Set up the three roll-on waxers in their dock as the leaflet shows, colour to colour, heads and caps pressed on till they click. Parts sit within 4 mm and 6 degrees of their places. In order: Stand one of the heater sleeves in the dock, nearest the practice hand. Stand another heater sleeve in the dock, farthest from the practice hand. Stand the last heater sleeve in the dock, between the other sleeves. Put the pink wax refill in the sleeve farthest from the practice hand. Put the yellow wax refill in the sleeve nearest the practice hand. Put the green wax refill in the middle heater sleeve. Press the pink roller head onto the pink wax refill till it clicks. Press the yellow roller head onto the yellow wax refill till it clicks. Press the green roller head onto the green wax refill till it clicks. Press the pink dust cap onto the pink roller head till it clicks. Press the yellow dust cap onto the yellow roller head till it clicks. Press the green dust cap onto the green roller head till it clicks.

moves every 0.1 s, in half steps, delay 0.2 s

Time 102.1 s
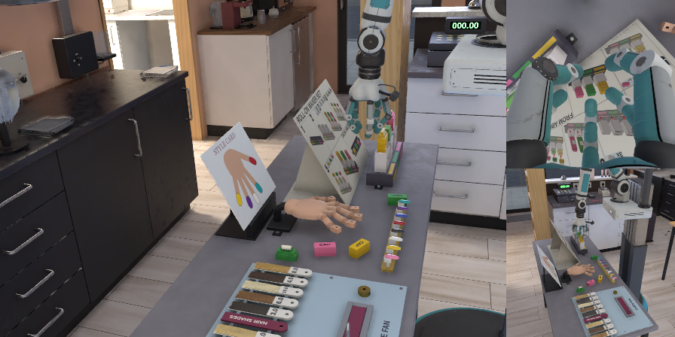C523 R570631605494600502408494538041t500472647i539487647m517523646r484523646l461487646e604471597

R422518398492532513500
R424522397488546511500
R424526394484556509500
R425528396483564507500
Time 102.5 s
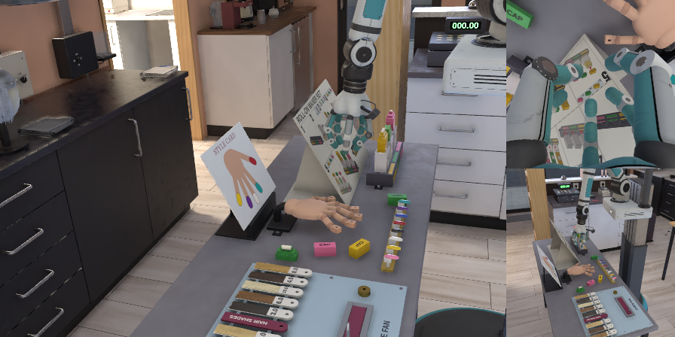C523 R552635583486599501419488558041t500472647i539487647m517523646r484523646l461487646e596476584

R428528399482568506500
R431528400480568507500
R433530403481566501500
R434532405484566492500
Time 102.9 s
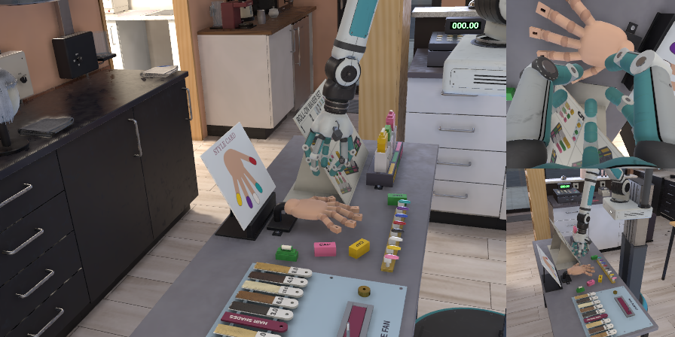C523 R535641561481598497457495590041t500472647i539487647m517523646r484523646l461487646e588486572

R436538408491562484500
R440546410496558478500
R443558418499552478500
R447572430502544482500
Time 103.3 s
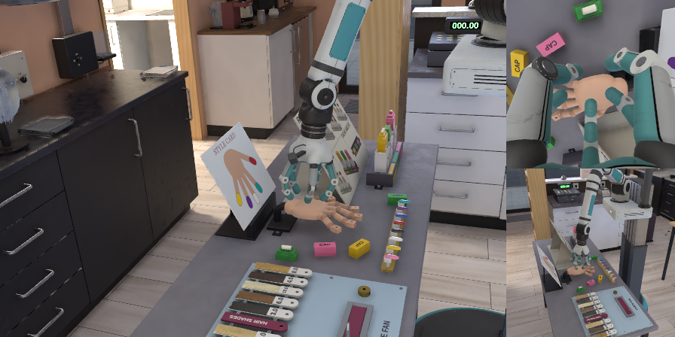C523 R521650540491600498503503600041t500472647i539487647m517523646r484523646l461487646e580501560

R457570447502532489500
R470556465501516494500
R483532483
R494512495
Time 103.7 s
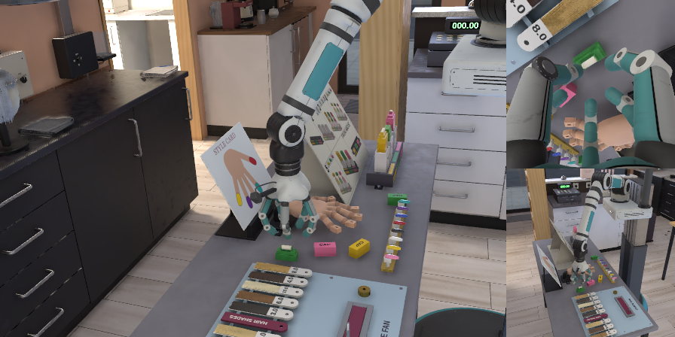C523 R512664528501600501527499596041t500472647i539487647m517523646r484523646l461487646e573524553

R500498500500500503500
hold
hold
R503516500498502501500
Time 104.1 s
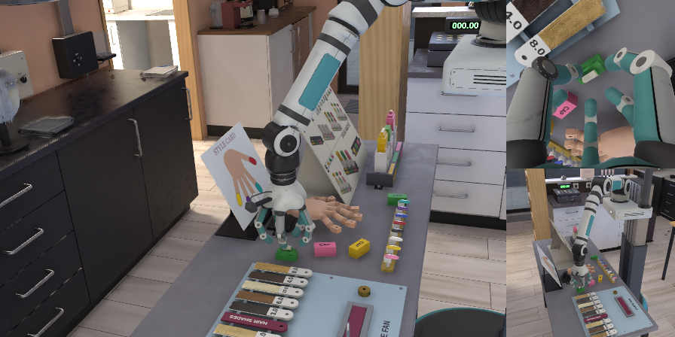C523 R511666527501600500527499596041t500472647i539487647m517523646r484523646l461487646e573526553

R503532500500504503500
R504542502500504503500
R503540500
R504530502
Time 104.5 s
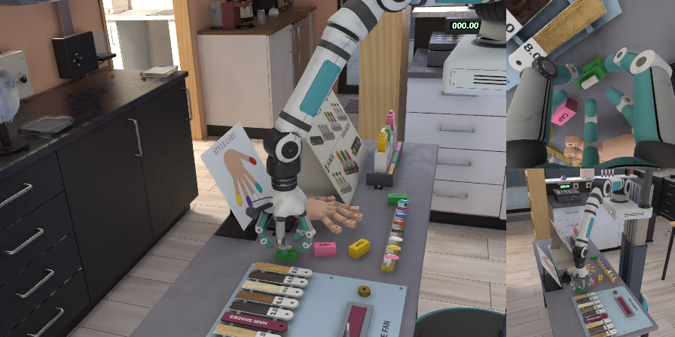C523 R511672527500600500529500596041t500472647i539487647m517523646r484523646l461487646e572531553

R501516502
R503506500
hold
R503498500
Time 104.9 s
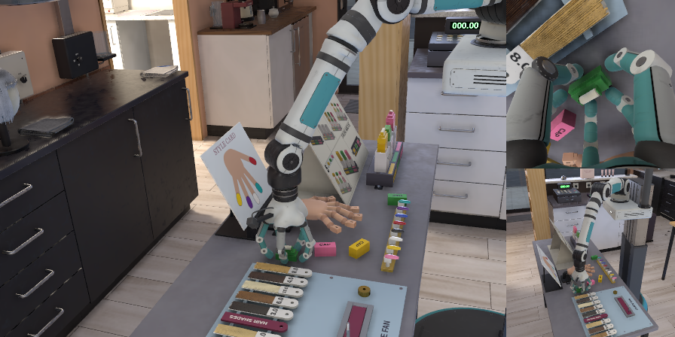C523 R511677527499600500530500596041t500472647i539487647m517523646r484523646l461487646e571535552

hold
Rt500502500i498501500m499499500r500499500l501500500
Rt500505500i495502500m497496500r502497500l504501500
Rt500505500i495502500
Rt500505500i494502500m497496500r502497500l504502500
Rt500505500i494502500m497496500r502497500l504502500
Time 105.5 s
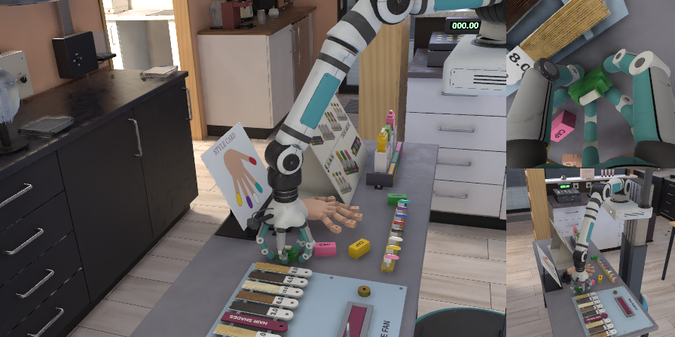C523 R511677527499600500530500596035t500475647i536488647m515521647r485521646l463488646e571535552

Rt500505500i494502500m497496500r502497500l504502500
Rt500505500i494502500m497496500r502497500l505501500
Rt500501500i499500500m497496500r502496501l500499500
Ri500500499m500500499r503496500
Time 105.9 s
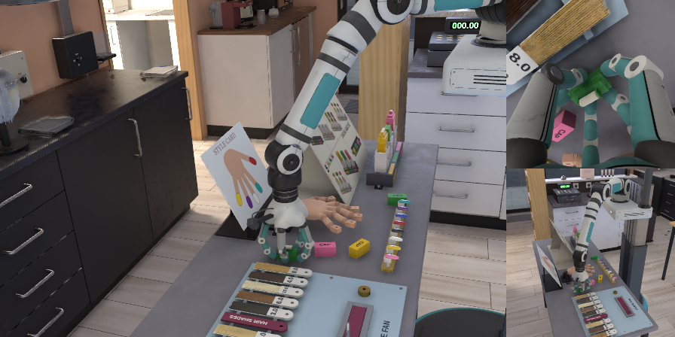C523 R511677527499600500530500596027t500480647i531490648m512517647r487519646l466490647e571535552

Rt500507497i490503496m496493496r504494497l509502497
Rt500516491i477507489m489484488r510486489l522507491
R503496500t500524486i467510482m483475481r516478481l532511484
R503482500t500524485i466510481m483474479r517476480l533510482
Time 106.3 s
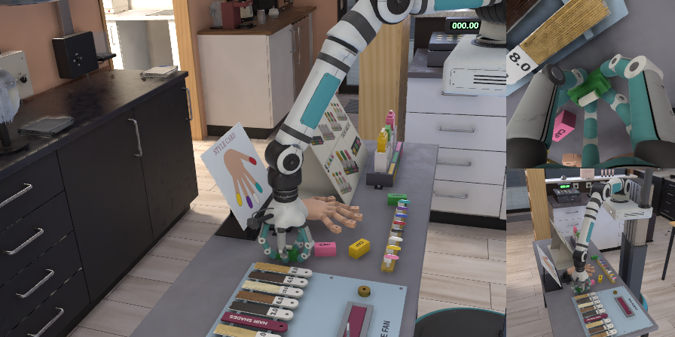C523 R511677527499600500530500596023t500481647i530491647m511516646r489516646l467490647e571535552

R505464504498498501500i467509481r515477481
R511434512496492508500i467508481m485475481
R517412524494486516500r514477482l533508482
R529410541495482523500m486474481
